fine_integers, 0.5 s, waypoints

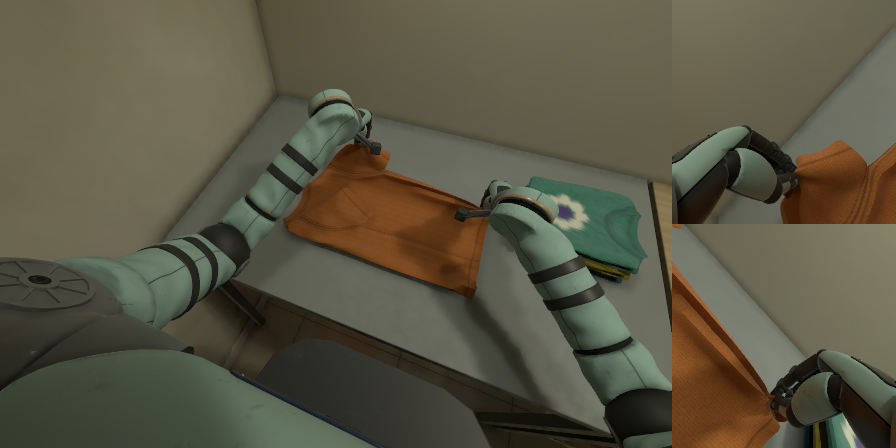R 568 -115 42, 17 0 -98, 98 0 17, 0, tips 12 38 102, 18 46 104, 2 44 104. L 610 189 102, 18 0 -98, -98 0 -18, 0, tips 13 -36 103, 18 -46 105, 6 -45 104. Base. Head 22 53. Camera 108 28 589, 48 23 -85, 38 -92 -4
56809,-11474,4199,21333,21267,1875,0,1214,3838,10192,1794,4621,10442,232,4420,10377,60966,18854,10195,-21315,21222,-1865,0,1338,-3609,10299,1834,-4617,10484,573,-4478,10396,0,0,0,3912,9295

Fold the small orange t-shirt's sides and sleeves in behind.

55800,-11498,4703,21002,20933,2406,0,1803,6552,8415,1598,2500,9243,409,3431,9807,58039,18797,11442,-21080,20969,-2336,0,1771,-6668,8313,1577,-2371,9252,443,-3500,9868,9,0,-1,3912,9295
